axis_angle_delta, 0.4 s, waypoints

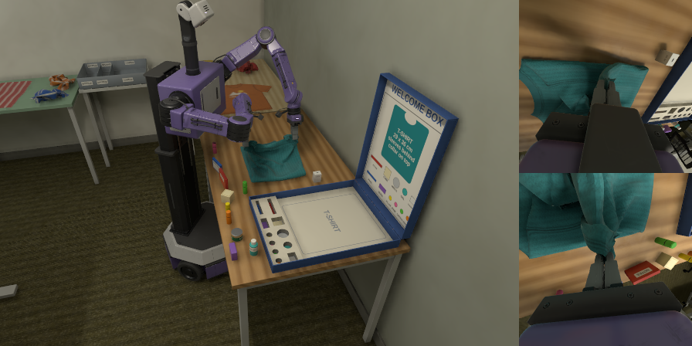R 280 36 135, 14 -21 -97, 52 -82 25, 7. L 498 184 134, 14 -21 -97, 52 -82 25, 7. Base. Camera 832 -1353 1056, -26 76 -59, 95 32 0

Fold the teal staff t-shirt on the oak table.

right position: -0.9 1.2 -1.4; rotation: -0.81 -0.59 -0.01 1.5; gripper: 0.5
left position: -0.9 1.2 -1.5; rotation: -0.97 -0.21 -0.11 0.6; gripper: 0.5
base: 0.0 0.0 -0.1
